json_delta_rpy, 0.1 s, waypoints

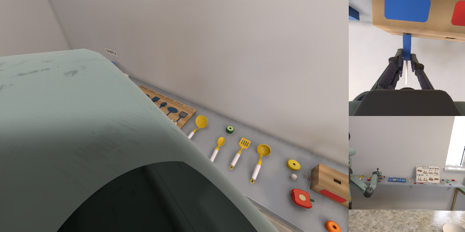R 779 -135 103, 94 23 -25, -27 96 -11, 17. Base. Camera 202 68 551, 40 59 -70, 83 -56 0

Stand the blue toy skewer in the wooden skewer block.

{"arm": {"position": {"x": 2.4, "y": 2.9, "z": -2.7}, "rotation": {"roll": 0.6, "pitch": 0.2, "yaw": 0.0}, "grip": 0.00}, "base": {"forward": 0.5, "left": 0.3, "turn_left": 0.0}}
